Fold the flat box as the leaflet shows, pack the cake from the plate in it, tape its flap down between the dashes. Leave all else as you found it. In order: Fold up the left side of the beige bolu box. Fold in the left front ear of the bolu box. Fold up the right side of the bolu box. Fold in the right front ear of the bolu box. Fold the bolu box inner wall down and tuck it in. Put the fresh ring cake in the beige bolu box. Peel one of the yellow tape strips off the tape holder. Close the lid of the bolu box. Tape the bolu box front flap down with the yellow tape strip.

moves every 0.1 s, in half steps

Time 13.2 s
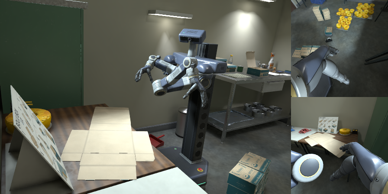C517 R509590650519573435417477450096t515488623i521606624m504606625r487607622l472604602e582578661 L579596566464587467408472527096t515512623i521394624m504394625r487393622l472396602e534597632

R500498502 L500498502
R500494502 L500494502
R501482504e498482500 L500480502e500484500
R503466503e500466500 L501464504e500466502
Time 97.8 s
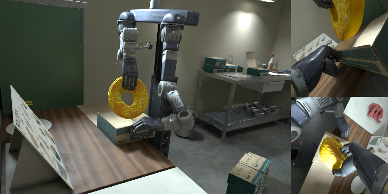C517 R486568532481585549530553421059t516508625i521585626m504579625r488580622l473579609e474545594 L502621496446584508583554487025t515473624i521433626m503433625r487432621l473430609e538579558

hold
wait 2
R503526497
R506556490
R508570490
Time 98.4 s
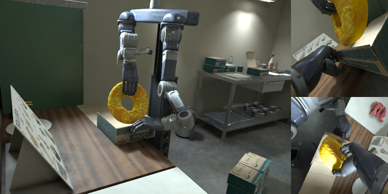C517 R487576531481585550530553421059t516508625i521585626m504579625r488580622l473579609e474546595 L502621496446584508583554487025t515473624i521433626m503433625r487432621l473430609e538579558

R508566490
R505562495
R500556502493500497500
R493542516487500495500
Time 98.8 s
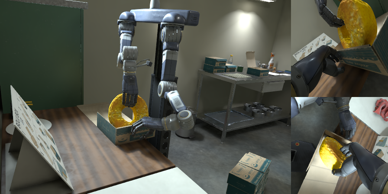C517 R487590529482586548531551420059t516508625i521585626m504579625r488580622l473579609e474550598 L502621496446584508583555487025t515473624i521433626m503433625r487432621l473430609e538579558

R484530530482500494500
R482526537475500491500
R484530537471500488500
R487536534469500489500
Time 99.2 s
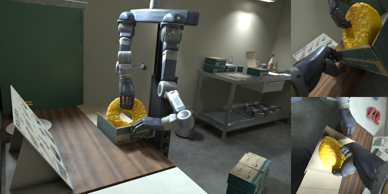C517 R484597536488595530534533412059t516507625i521584626m504579625r488579622l473579609e470565612 L502621496446584508583554487025t515473624i521434626m503433625r487432621l473430609e538579558

R490538529468500487500 Li500499500
R491542525468500487500
R492544520469500489500l500499500 L500498502
R494548518469500489500
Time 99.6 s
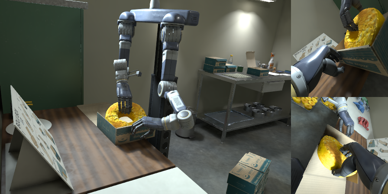C517 R483607540497600507536508407060t516506625i521583626m504579625r488577622l473579609e469576630 L502620496446584508583555487025t515473625i521433626m503433625r487432621l473430609e538579557

R495550513471500488500i500499500 Li500499499
R496548511473500488500
R498548509473500490500
R498548509473500490500
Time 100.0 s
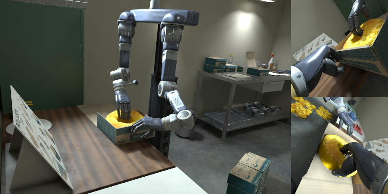C517 R482617541505599487536486408060t516506625i521582626m504579625r488577622l473578609e469581646 L502621496446584508583555487025t515473625i521433624m503433625r487432621l473430609e538579557

R498546509475500491500 Li500498501
R497528505484500493500
Li501498501
hold
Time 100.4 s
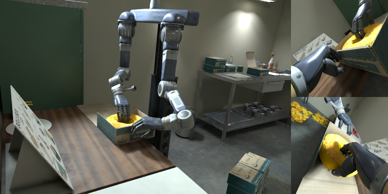C517 R482622541509597476535475410060t516506625i521582626m504579625r488577622l474579608e469582653 L502620496446584508583555487025t515473625i521433625m503433625r487432621l473430609e538579557

L500498502500502500500
hold
hold
R500504502l498500501
Rt499502500i500503500m500503500r499504500l498502501
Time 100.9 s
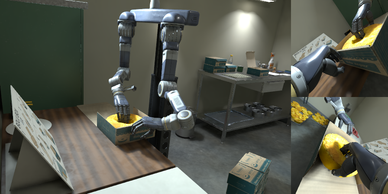C517 R482622541509597476535475410060t516506625i521582626m504579625r488577622l474579609e469582653 L502620496446584509583555487025t515473625i521432625m503433625r487432621l473430609e538579557

Rt499498500i500508500m500510500r499512500l498508501
Rt499494500i500511500m500514500r500516500l498514498
Rr500513499l499511498
Rt499496500m500506500l500507498
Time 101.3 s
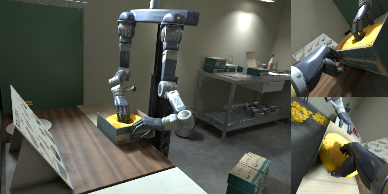C517 R482623541509597477535475410077t515500625i521592626m504592625r487592622l473592608e469582653 L502620496446584509583555487025t515473625i521432625m503433625r487432621l473430609e538579557

R500494502t499497500i500503500m500504500r500504500 L500498502i500499500
R500474502m500502500l500503499 L506488492i499500500
R500452502t500497500i500503500m500503500r500503500l499503499 L510474481500496500500
R500444502 L499462478500490498500i500501500
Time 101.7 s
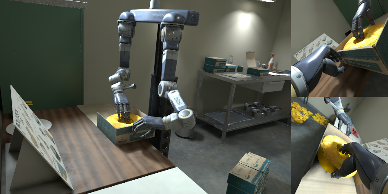C517 R482618541509597477535476410085t515495624i521596626m504595625r487596622l473597606e469582652 L503618494446584508583555488025t515473625i521432625m503433625r487432621l473430609e538578555

R501442504t500498500i500502500m500503500r500502500l500502499 L480454484500482498500
R494444508498504500500 L461446491499474496500
R483446516496508499500i500502500m500502500r500502500l500502499 L449438493501468496500
R469448528491512498500t500501500 L445434494501464496500
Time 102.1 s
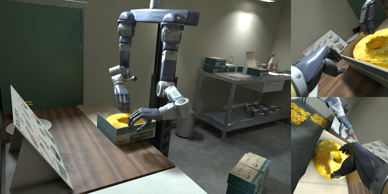C517 R480606542508597475532474409090t515493624i521598626m504598625r487598622l473598606e469582653 L496607490448585499585552503025t515473625i521433625m503433625r487432621l473430609e536580562

R459448534489516496500t501500500i500502500m500502500r500502500 L445434494500464498500
R452450540487520497500t500499500 L445434494500466498500
R448452543485522497500i500502500m500502500r500502500l500502499 L445436494499466496500
R446452543485524497500 L443436495499464496500
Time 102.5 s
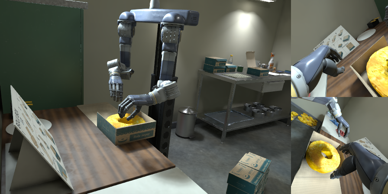C517 R470595550506593465518464408093t515493624i522601626m504600626r487600622l472600605e470582663 L484593487453587486583549525025t515473625i521433625m503433625r487432621l473430609e535582571

R450456540485522497500 L447440494500466498500
R469472526491514498500 L467462497500480500500
R490490510 L490486500
R500500502500500500500
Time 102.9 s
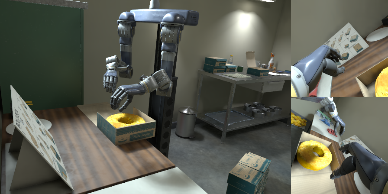C517 R463588555504591458508458410094t515493624i522601626m504601626r487601622l472601604e472581670 L477585486457588479579548538025t515473625i521433625m503433625r487432621l473430609e535582574

hold
hold
L501498504
hold
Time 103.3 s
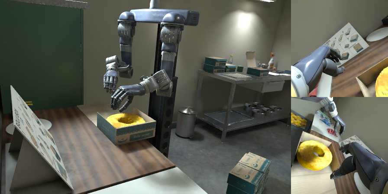C517 R463589555504591458508458410094t515493624i522601626m504601626r487601622l472601604e472581670 L477585486456587479579549538025t515473625i521433625m503433625r487432621l473430609e535582574

B500500497
B499500490
B498499479
R500498502 B497498467
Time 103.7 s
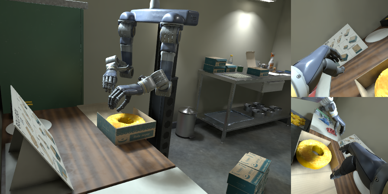C517 R461589557502591458505458409094t515493624i522601626m504601626r487601622l472601604e473581672 L473585487456587480580549536025t515473625i521433625m503433625r487432621l473430609e534582574

B496498457
B496498448
B495498440
B494498433
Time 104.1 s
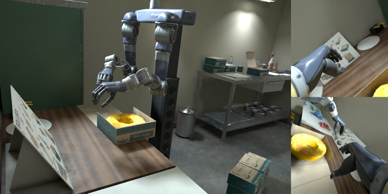C517 R451588569496591458492458410094t515493624i522601626m504601626r487601622l472601604e481581680 L452585498453587487584549523025t515473625i521433625m503433625r487432621l473430609e526582574

B494498428
B494497424
B493497421
B493497421
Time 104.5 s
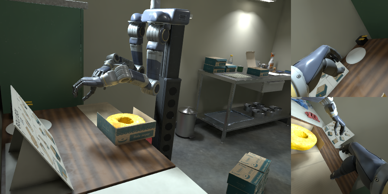C517 R440588588487591460471458414094t515493624i522601626m504601626r487601622l472601604e494581690 L425585519452587498587549504025t515473625i521433625m503433625r487432621l473430609e514582576

B493498423
B494498426
B494498430
B495497436
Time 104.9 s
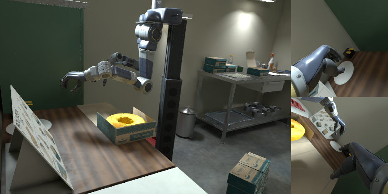C517 R434588609478591464453458423094t515493624i522601626m504601626r487601622l472601604e510581697 L404585546452587509586549484025t515473625i521433625m503433625r487432621l473430609e503582581

B495498444
B496498453
B497499462
B498499472
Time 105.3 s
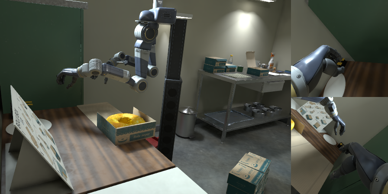C517 R432588624473591468442458431094t515493624i522601626m504601626r487601622l472601604e520581699 L393585566454587516583549471025t515473625i521433625m503433625r487432621l473430609e497582586

B498499484
hold
hold
hold
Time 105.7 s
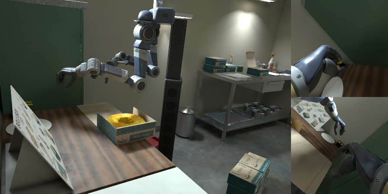C517 R432588627472591468440458432094t515493624i522601626m504601626r487601622l472601604e523581699 L392585570455587517582549469025t515473625i521433625m503433625r487432621l473430609e496582587

hold
hold
hold
R500484537498504502500t500499500m500501500r500501500 L500506492500484500500
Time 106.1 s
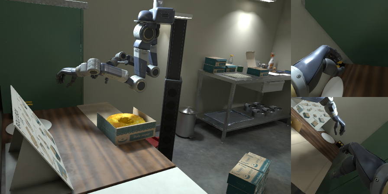C517 R432588628472591468440458432094t515493624i522601626m504601626r487601622l472601604e522581699 L392585569454587517582549470025t515473625i521433625m503433625r487432621l473430609e496582587

R498470572497506503500i499501500m500502500r500502500l500501500 L496514484500468502500
R497464587495506505500 L496516482498462502500
R497464585495508505500t500499500i500501500 L494514483498462502500
R495464585497508505500l499502499 L494516481500462502500
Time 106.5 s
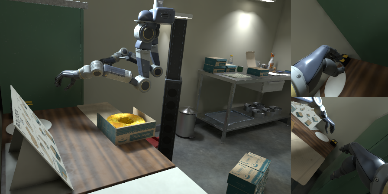C517 R431580646467588467438453437096t515491624i521602626m504603626r487603622l473600605e529580701 L390589565451587503587550494025t515473625i521433625m503433625r487432621l473430609e503582590

R494464583497508503500t500499500i500502500m500501500r500501500 L493516479500462502500
R496464583497508503500t500499500 L493518479498462502500
R496464583497508505500t500499500i500502500m500502500r500502500l500502499 L494518481498462500500
R496464583497506505500t500499500 L492516483498464502500
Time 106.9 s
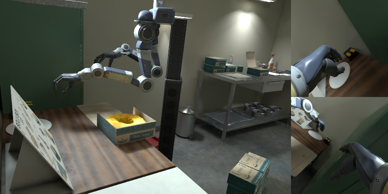C517 R430573664462586467436450442096t515490624i521603625m504604626r487605622l472603603e531579698 L388593560451586489584550518025t515473625i521433625m503433625r487432621l473430609e507582591

R494466583497506503500t500499500 L486518485499464504500
R494466583497508503500t500499500 L473522492497468507500
R496466581497508505500t500498500i500501500m500501500r500501500l500501500 L460522503494474512500
R497468575497506505500i500501500 L448524516492480518500
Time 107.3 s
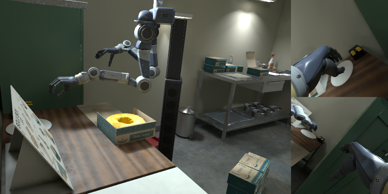C517 R428565682457584467435446447096t515488623i521605624m504605626r487606622l472603603e524581692 L381598559449583476575556534025t515473625i521433625m503433625r487432621l473430609e505582590

R497470568497506503500 L442526524490486521500
R497472566497506503500i500501500m500501500r500501500 L437526529490490521500
R496472564497506503500 L433524530490490521500
R498474562498506502500 L435522529490492521500
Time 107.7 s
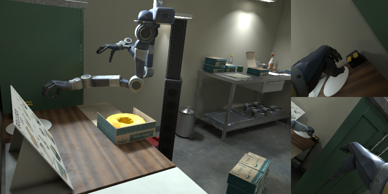C517 R427559696454582466434443451096t515488623i521605625m504606626r487607622l472602603e510582690 L366604565440572466563569535025t515473625i521433625m503433625r487432621l473430609e494582587

R499482539 L457512520493496516500
hold
hold
R506498499
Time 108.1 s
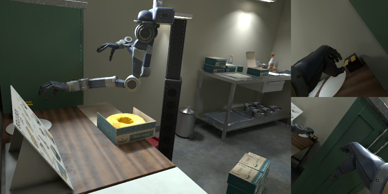C517 R427557700453582467433443452096t515488623i521605625m504606626r487607622l472602603e504581690 L362604567437568464560573534025t515473625i521433625m503433625r487432621l473430609e489581587

L504498499
hold
R498500500498500500500
R498500498
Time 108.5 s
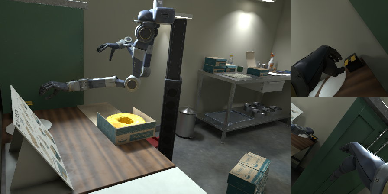C517 R427557700453582466433443452096t515488623i521605625m504606626r487607622l472603603e504581690 L362605567437569464560573534025t515473625i521433625m503433625r487432621l473430609e489581587

hold
hold
hold
hold
L489516488497500505500
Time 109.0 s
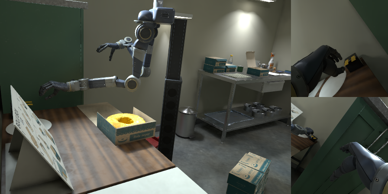C517 R427557700453582466433442452096t515488623i521605625m504606626r487607622l472603603e504581690 L362605567436568464559573534025t515473625i521433625m503433625r487432621l473430609e489581587

L477534479494500510500
R502500500 L470540476494500510500
L470534478495500507500
L473522480497500505500
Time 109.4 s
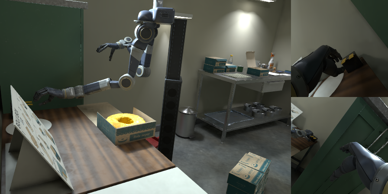C517 R426558699453582466433443452096t515488623i521605625m504606626r487607622l472603603e504581690 L355613561432563461555578531025t515473625i521433625m503433625r487432621l473430609e480579584

L475512481499500504500
L476506483
L476502485
L476500485
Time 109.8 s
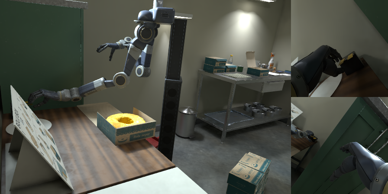C517 R427558700453582466433442452096t515488623i521605625m504606626r487607622l472603603e504581690 L349614558431561461553579530025t515473625i521433625m503433625r487432621l473430609e472576582

L478500485
L488498491
hold
hold
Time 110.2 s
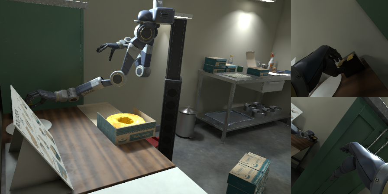C517 R427558699453582466433443452096t515488623i521605625m504606626r487607622l472603603e504581690 L346614556432562461554579530025t515473625i521433625m503433625r487432621l473430609e468574581

Lt500495500i500504500m501504500r500504500l500504500
Li500505500m501505500r500505500l500505500
Lt500495500i500505500m500505500r500505500l500505500
Lt500495500i500505500m500505500r500505500l500505500
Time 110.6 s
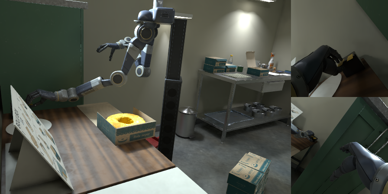C517 R427558699453582466433443452096t515488623i521605625m504606626r487607622l472603603e504581690 L346614556432562461554579530015t515468625i521438625m504438625r487437621l473436609e468574581

Lt500495500i500505500m500505500r500505500l500505500
Lt500495500i500505500m500505500r500505500l500505500
Lt500495500i500506500m500505500r500505500l500505500
Lt500495500i500506500m500505500r500505500l500505500
